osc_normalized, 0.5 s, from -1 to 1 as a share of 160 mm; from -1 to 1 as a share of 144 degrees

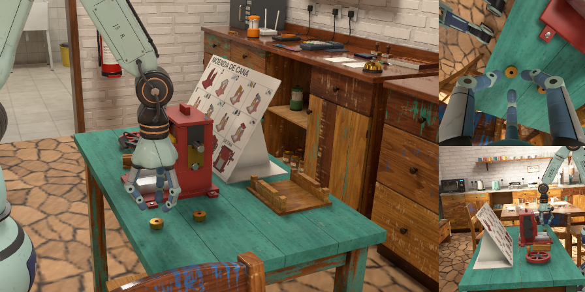R 299 -54 62, 0 0 -100, 100 2 0, 39, tips 0 -27 147, 24 13 147, -24 14 147. Base. Camera 27 -997 540, 38 86 -34, 92 -40 2

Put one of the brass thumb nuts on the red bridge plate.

[-0.005, -0.007, -0.033, -0.001, 0.001, -0.001, 0.46, 0.000, 0.000, 0.000, 0.000, 0.000, 0.000, 0.000, 0.000, 0.000, 0.000, 0.000, 0.000]
